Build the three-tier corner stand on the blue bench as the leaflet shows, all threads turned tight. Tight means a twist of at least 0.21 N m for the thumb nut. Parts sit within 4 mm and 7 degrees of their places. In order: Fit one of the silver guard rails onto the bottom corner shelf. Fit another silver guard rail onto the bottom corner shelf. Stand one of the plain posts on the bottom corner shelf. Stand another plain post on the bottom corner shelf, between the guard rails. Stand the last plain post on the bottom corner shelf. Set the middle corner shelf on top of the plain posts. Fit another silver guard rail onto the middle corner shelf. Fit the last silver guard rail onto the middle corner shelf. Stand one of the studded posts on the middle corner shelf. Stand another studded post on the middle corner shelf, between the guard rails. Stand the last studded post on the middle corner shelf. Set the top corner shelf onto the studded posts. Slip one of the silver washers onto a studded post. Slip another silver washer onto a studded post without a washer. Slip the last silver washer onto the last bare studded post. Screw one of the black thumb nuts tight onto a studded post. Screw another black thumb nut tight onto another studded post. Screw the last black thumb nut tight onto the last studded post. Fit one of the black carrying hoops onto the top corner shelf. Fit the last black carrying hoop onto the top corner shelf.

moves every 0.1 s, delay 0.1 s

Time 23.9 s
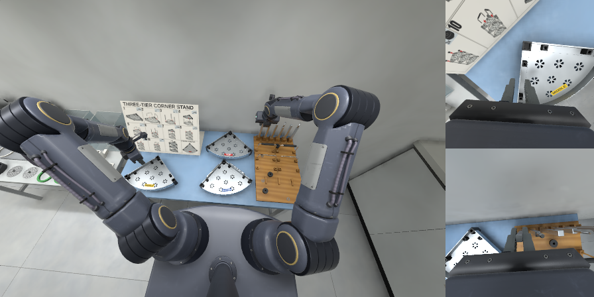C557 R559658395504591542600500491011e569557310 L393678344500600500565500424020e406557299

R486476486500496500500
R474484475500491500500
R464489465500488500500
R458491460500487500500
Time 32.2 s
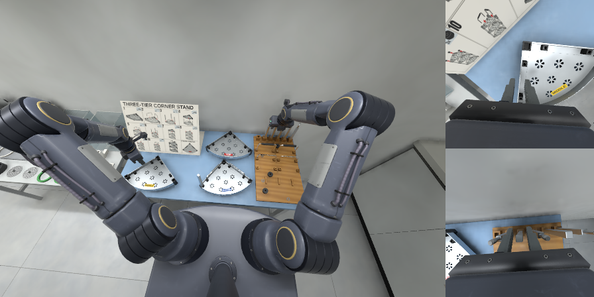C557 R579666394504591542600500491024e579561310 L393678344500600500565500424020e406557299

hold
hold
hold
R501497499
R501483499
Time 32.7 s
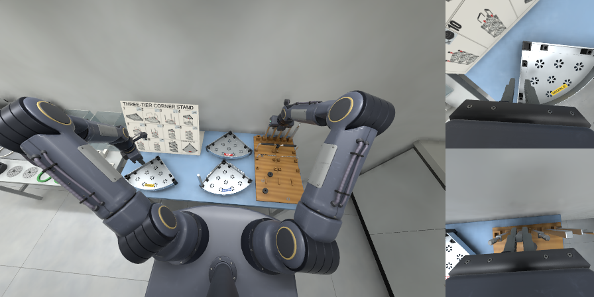C557 R579666394504591542600500491011e579561310 L393678344500600500565500424020e406557299

R500466499
R500449499e505480480
R500442499
R501438499
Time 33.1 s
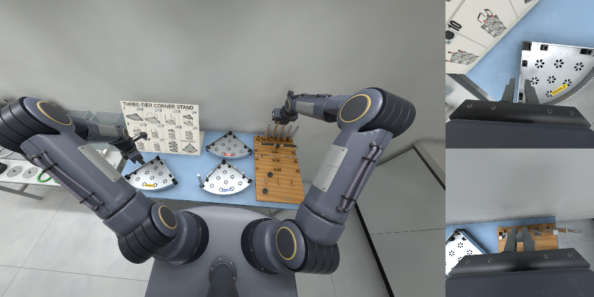C557 R579651394504591542600500491011e580555304 L393678344500600500565500424020e406557299

R500439499500499500500
R497442498
R493444496500497500500
R482459489500494500500
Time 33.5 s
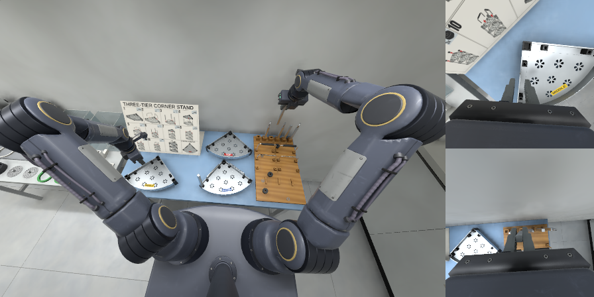C557 R578625393503591542600500492011e581547295 L393679344500600500565500424020e406557299

R471477483500490500500
R460498477500486500500
R454514474500483500500
R452523472500482500500
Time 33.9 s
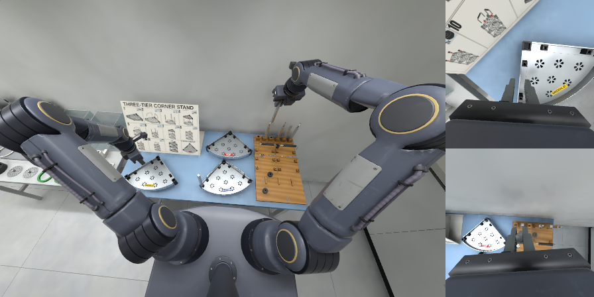C557 R565619386496591542600500509011e579542288 L393679344500600500565500424020e406557299

R452524472500482500500
R451525471500482500500
R451525471500483501500
R452525472500483501500
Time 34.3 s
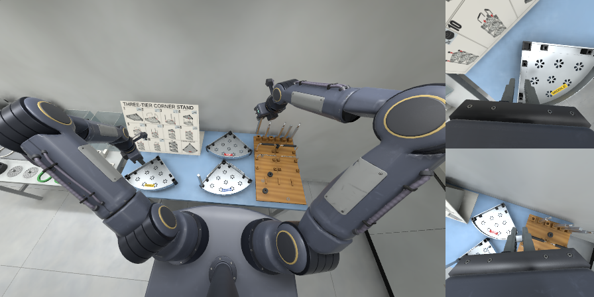C557 R544629375486591540594499534011e578540286 L393679344500600500565500424020e406557299

R451525471500482500500
R452525471500482500500
R452525471500483500500
R452526471499483500500
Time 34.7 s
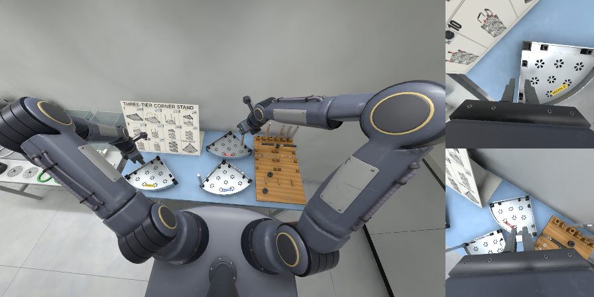C557 R523640363476590535582499557011e574541289 L393679344500600500565500424020e406557299

R454526472499483500500
R462524477500486501500
R471522481500489501500
R484520489500494500500
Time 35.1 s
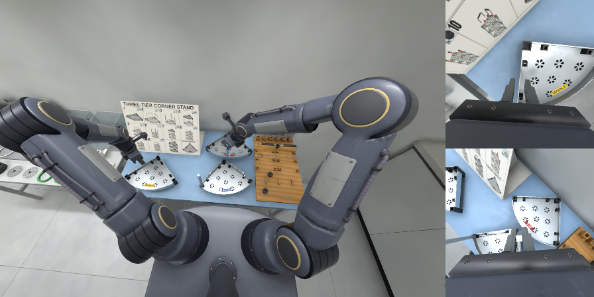C557 R505651353469591528567500574011e566544296 L393679344500600500565500424020e406557299

R495519495
R500512498500499500500
hold
hold
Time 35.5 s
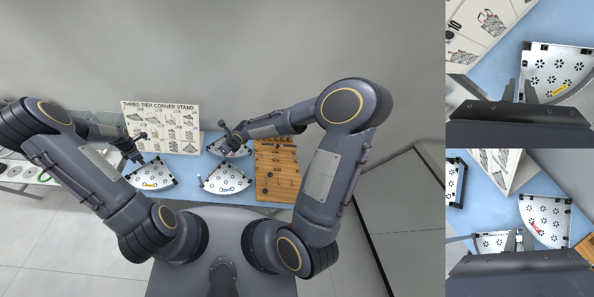C557 R502658351468591527564500577011e562546301 L393679344500600500565500424020e406557299

R501499499
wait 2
R501504499
R500509498
R500516498500501500500
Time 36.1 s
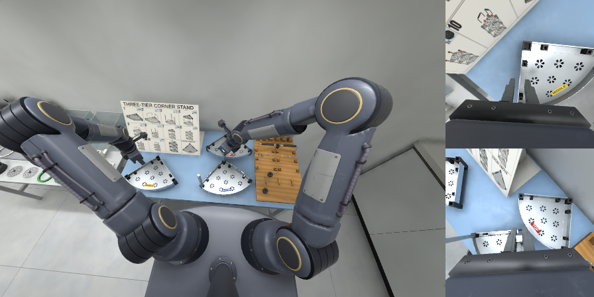C557 R502659351468591527564500577011e561547301 L393679344500600500565500424020e406557299

R501518499
R501513499
hold
hold
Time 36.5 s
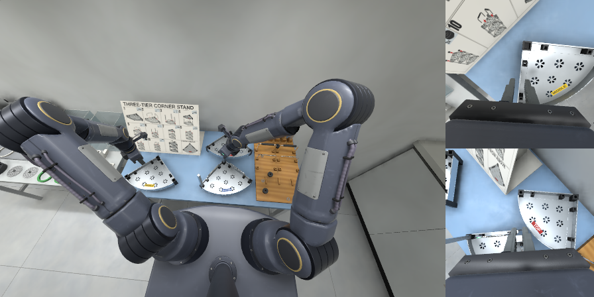C557 R502665351468591527565500576011e557549304 L393679344500600500565500424020e406557299

hold
R501500499500500500517
hold
hold
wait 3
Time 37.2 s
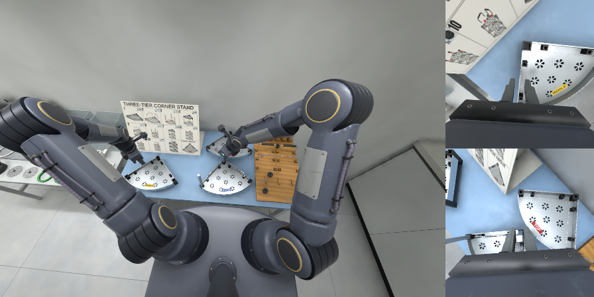C557 R502665351468591527565500576024e557549304 L393679344500600500565500424020e406557299

R504490497
R509474492
R519460489500501500500
R528452489500503500500
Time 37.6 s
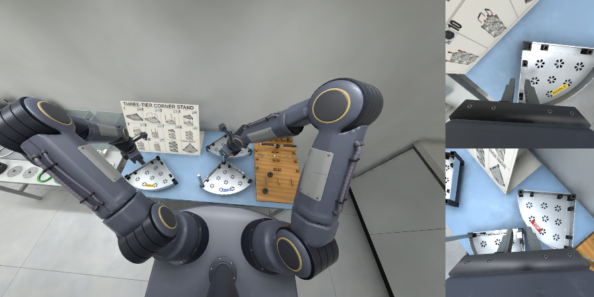C557 R504661349468591527565500576028e561547301 L393679344500600500565500424020e406557299

R540456496500507500500
R551469507500512501500
R558485517500516501500
R561495524500518500500
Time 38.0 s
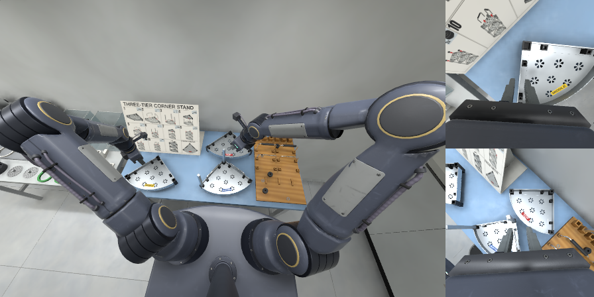C557 R519644349471591531572500569028e576539286 L393679344500600500565500424020e406557299

R562501526500519499500
R561503527500519500500
R561503527500519500500
R561504526500519500500
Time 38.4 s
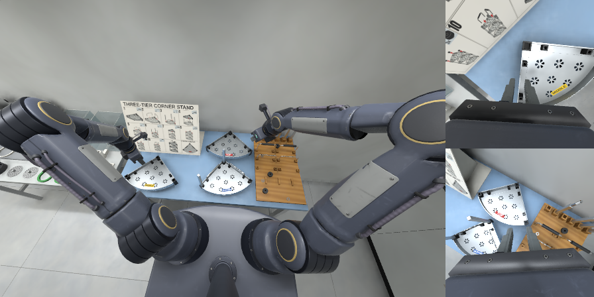C557 R545643359480591537588500548028e582540282 L393679344500600500565500424020e406557299

R561504526500519500500e512510508
R562503527500519499500e512511510
R562504527501519499500
R560504526501518500500
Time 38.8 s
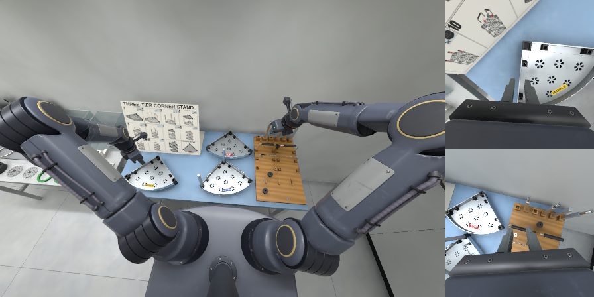C557 R570645371491591541598500522028e587544285 L393678344500600500565500424020e406557299

R556505525500517500500
R550507523500516500500
R535510519501511499500
R518514513501506499500
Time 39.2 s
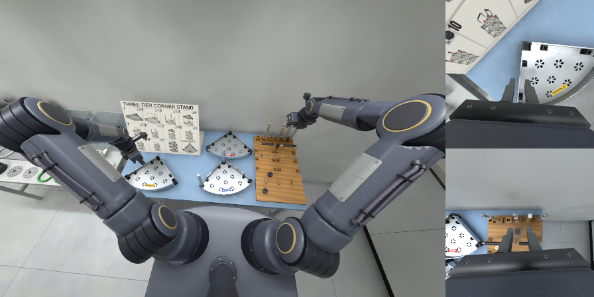C557 R594648382501591542600501497028e591550292 L393678344500600500565500424020e406557299

R506512508
R501507503
L500499499
hold
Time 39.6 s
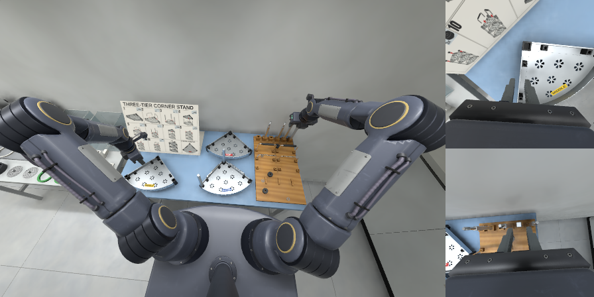C557 R599652386504591542600500491028e591554297 L393678344500600500565500424020e406557299

hold
R501512505
R501525511
R501529513
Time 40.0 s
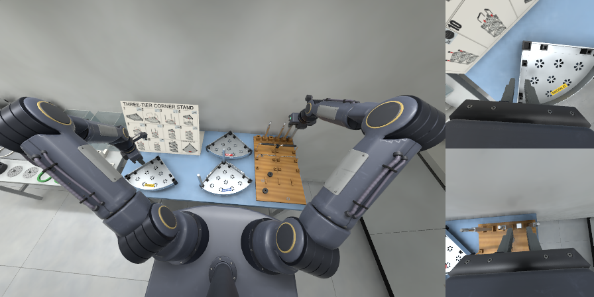C557 R599656388504591542600500492028e592555298 L393678344500600500565500424020e406557299

R501524511
R501517507
R501510503500500500472
R501503501
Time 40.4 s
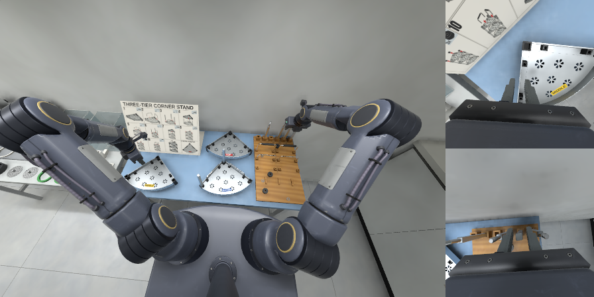C557 R599665392504591542600500492028e592563305 L393678344500600500565500424020e406557299

hold
hold
hold
R500500499
